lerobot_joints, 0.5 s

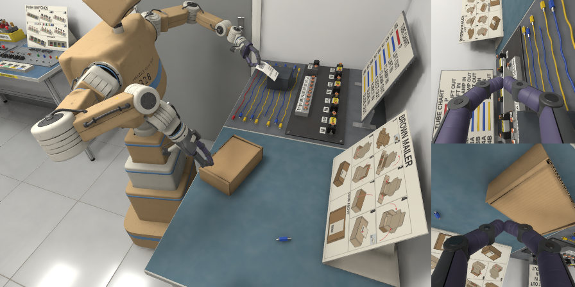R joints 134 74 -122 129 -67 -4 39, 401 -371 1006, 48 13 -87, -27 96 0, 0, tips 0 -6 146, 0 7 146. L joints 77 68 -96 91 -3 30 87, 528 276 1011, 55 -79 -27, -34 9 -94, 0, tips 0 6 145, 0 -5 146. Torso joints 491. Base. Camera 557 -946 1643, -16 71 -69, 99 15 -8
{"right_j1.pos": 134.1, "right_j2.pos": 73.9, "right_j3.pos": -121.7, "right_j4.pos": 129.2, "right_j5.pos": -67.1, "right_j6.pos": -3.9, "right_j7.pos": 38.6, "right_grip.pos": 0, "right_thumb_x.pos": 0.0, "right_thumb_y.pos": -6.0, "right_thumb_z.pos": 145.5, "right_index_x.pos": 0.0, "right_index_y.pos": 7.4, "right_index_z.pos": 146.1, "left_j1.pos": 77.4, "left_j2.pos": 68.1, "left_j3.pos": -95.8, "left_j4.pos": 91.1, "left_j5.pos": -3.0, "left_j6.pos": 29.6, "left_j7.pos": 86.8, "left_grip.pos": 0, "left_thumb_x.pos": 0.0, "left_thumb_y.pos": 6.4, "left_thumb_z.pos": 145.1, "left_index_x.pos": 0.0, "left_index_y.pos": -5.0, "left_index_z.pos": 145.9, "t1.pos": 491.4, "forward.pos": 0.0, "left.pos": 0.0, "turn_left.pos": 0.0}

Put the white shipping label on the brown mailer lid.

{"right_j1.pos": 134.1, "right_j2.pos": 74.0, "right_j3.pos": -121.7, "right_j4.pos": 129.2, "right_j5.pos": -67.1, "right_j6.pos": -4.0, "right_j7.pos": 38.6, "right_grip.pos": 0, "right_thumb_x.pos": 0.0, "right_thumb_y.pos": -3.2, "right_thumb_z.pos": 144.5, "right_index_x.pos": 0.0, "right_index_y.pos": 3.8, "right_index_z.pos": 144.8, "left_j1.pos": 77.7, "left_j2.pos": 57.7, "left_j3.pos": -96.4, "left_j4.pos": 99.8, "left_j5.pos": -2.4, "left_j6.pos": 13.6, "left_j7.pos": 88.1, "left_grip.pos": 0, "left_thumb_x.pos": 0.0, "left_thumb_y.pos": -4.7, "left_thumb_z.pos": 139.6, "left_index_x.pos": 0.0, "left_index_y.pos": 13.9, "left_index_z.pos": 135.5, "t1.pos": 491.7, "forward.pos": 0.0, "left.pos": 0.0, "turn_left.pos": 0.0}
